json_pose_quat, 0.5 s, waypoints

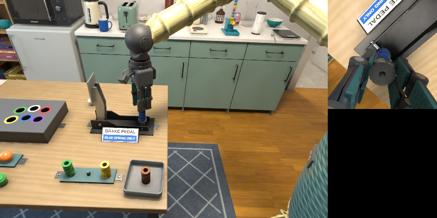R 700 0 967, 0 0 -100, 92 -40 0, 31. Camera 278 444 1402, 47 -65 -60, -79 -61 3
{"arm": {"position": [0.700, 0.000, 0.967], "rotation": [0.000, -0.837, -0.548, -0.001], "gripper": 0.031}}

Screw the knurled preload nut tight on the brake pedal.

{"arm": {"position": [0.701, 0.000, 0.966], "rotation": [0.000, -0.999, -0.048, -0.001], "gripper": 0.022}}
